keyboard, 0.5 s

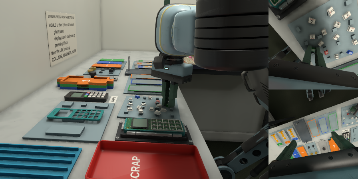R 130 -71 915, 0 100 0, -15 0 -99, 110. L 108 229 597, -1 100 0, -70 -1 72, 13. Base. Camera 250, 1 31 95, 100 -2 0

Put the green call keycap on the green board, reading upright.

L> a7 r30 s20 q15 x3
